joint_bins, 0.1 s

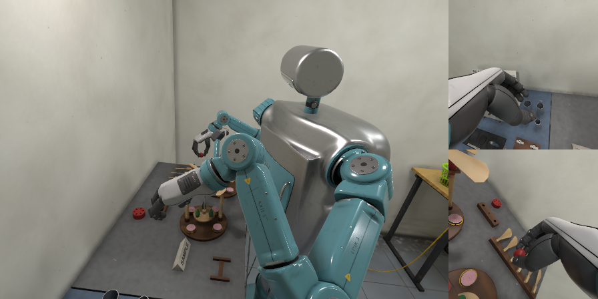R joints -35 29 57 131 59 -79 -8, 244 -493 220, 0 0 -100, 99 -11 0, 13, tips 15 32 124, 21 60 126, 4 59 126. L joints 61 35 -34 128 49 -104 83, 460 131 428, 11 -46 -88, -97 -24 0, 31, tips 15 -23 125, 22 -69 125, 4 -70 125. Torso joints 416. Base. Camera 498 553 784, -31 -84 -44, -95 31 7

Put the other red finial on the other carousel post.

120 121 141 127 137 128 118 0 128 128 128 128 128 128 128 128 128 128 128 128 128 128 128 128 85 128 128 128 128 128 128 128 128 128 128 128 128 128
